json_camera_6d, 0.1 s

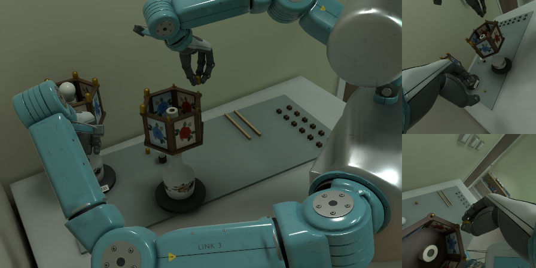R -9 -138 1093, 5 80 60, 73 -44 53, 5, tips 15 36 124, 24 56 125, 6 56 125. L -231 47 904, 4 79 61, -2 61 -79, 34, tips 15 -22 124, 24 -71 125, 7 -71 125. Base. Camera 927, -5 -80 -60
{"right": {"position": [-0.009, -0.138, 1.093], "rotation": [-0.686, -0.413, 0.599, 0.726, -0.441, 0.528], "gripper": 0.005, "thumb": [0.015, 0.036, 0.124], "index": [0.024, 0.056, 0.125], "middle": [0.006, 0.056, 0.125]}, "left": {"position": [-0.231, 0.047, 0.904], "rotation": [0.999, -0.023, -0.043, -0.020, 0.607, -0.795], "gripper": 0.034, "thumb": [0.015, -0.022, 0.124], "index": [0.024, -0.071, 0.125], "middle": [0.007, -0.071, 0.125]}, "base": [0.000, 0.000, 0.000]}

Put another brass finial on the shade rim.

{"right": {"position": [-0.010, -0.133, 1.096], "rotation": [-0.687, -0.412, 0.598, 0.725, -0.440, 0.530], "gripper": 0.000, "thumb": [0.014, 0.046, 0.121], "index": [0.023, 0.051, 0.123], "middle": [0.006, 0.051, 0.122]}, "left": {"position": [-0.231, 0.047, 0.905], "rotation": [0.999, -0.022, -0.044, -0.022, 0.606, -0.795], "gripper": 0.034, "thumb": [0.016, -0.022, 0.124], "index": [0.024, -0.071, 0.125], "middle": [0.007, -0.071, 0.125]}, "base": [0.000, 0.000, 0.000]}
